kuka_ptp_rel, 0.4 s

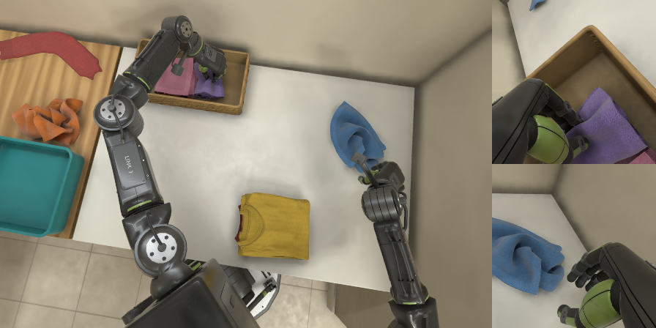R joints 83 6 -79 79 47 -82 80, 576 74 142, 1 16 -99, 100 -9 0, 32, tips 15 23 125, 21 71 125, 4 71 125, -13 71 122, -28 73 109. L joints 66 80 -74 52 120 -75 -79, 398 624 45, -11 10 -99, -70 70 15, 8, tips 16 -28 124, 22 -51 126, 3 -50 127, -12 -44 120, -27 -49 109. Torso joints 348. Base. Camera 227 179 897, 11 16 -98, 82 -58 0

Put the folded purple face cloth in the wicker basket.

R: GRIP(32.9)
L: PTP_REL {A1 -2.69, A2 0.41, A3 0.82, A4 -2.00, A5 6.32, A6 0.65, A7 -4.00}
L: GRIP(0.0)
